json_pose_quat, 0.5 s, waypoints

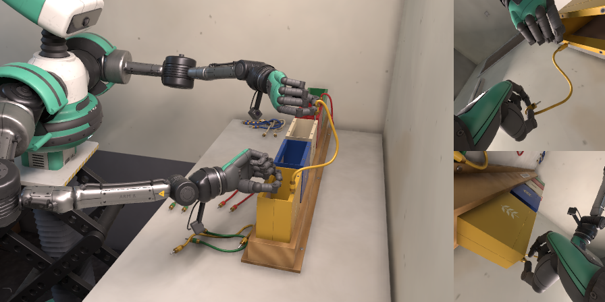R 639 -278 204, 99 -10 -3, 10 99 4, 3, tips 19 33 106, 19 58 108, 6 45 62, -10 43 56, -22 42 51. L 710 -208 343, 95 -31 -8, 31 95 3, 0, tips 18 -35 107, 20 -56 108, 7 -45 63, -10 -43 56, -22 -42 51. Base. Camera 588 -1080 641, -8 90 -42, 100 8 -1
{"right": {"position": [0.639, -0.278, 0.204], "rotation": [0.697, 0.048, 0.715, -0.021], "gripper": 0.003, "thumb": [0.019, 0.033, 0.106], "index": [0.019, 0.058, 0.108], "middle": [0.006, 0.045, 0.062], "ring": [-0.010, 0.043, 0.056], "little": [-0.022, 0.042, 0.051]}, "left": {"position": [0.710, -0.208, 0.343], "rotation": [0.671, 0.128, 0.724, -0.095], "gripper": 0.000, "thumb": [0.018, -0.035, 0.107], "index": [0.020, -0.056, 0.108], "middle": [0.007, -0.045, 0.063], "ring": [-0.010, -0.043, 0.056], "little": [-0.022, -0.042, 0.051]}, "base": [0.000, 0.000, 0.000]}

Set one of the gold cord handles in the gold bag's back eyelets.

{"right": {"position": [0.601, -0.295, 0.212], "gripper": 0.011, "thumb": [0.018, 0.028, 0.107], "index": [0.018, 0.065, 0.108], "middle": [0.006, 0.043, 0.072], "ring": [-0.010, 0.040, 0.065], "little": [-0.021, 0.040, 0.058]}, "left": {"position": [0.692, -0.204, 0.267], "rotation": [0.670, 0.128, 0.725, -0.095], "thumb": [0.020, -0.047, 0.102], "index": [0.022, -0.042, 0.097], "middle": [0.007, -0.044, 0.063]}}
